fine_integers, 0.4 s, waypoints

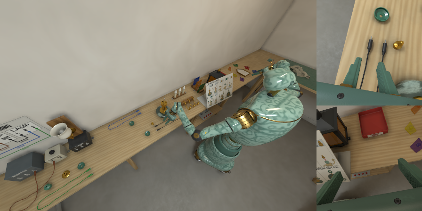R 337 -555 306, 64 1 -77, 1 -100 -1, 110. L 476 567 99, 4 56 -83, 100 -3 2, 31. Base. Camera 46 922 1048, 53 -34 -78, -55 -84 -1
33678,-55543,30585,-29494,-52,-10591,11000,47641,56738,9891,-19178,-18684,-6121,3129,0,0,0

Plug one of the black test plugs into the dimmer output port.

33663,-55528,30596,-29491,-51,-10598,11000,48036,63989,1481,-19102,-18701,-6154,3129,-7,-22,-1
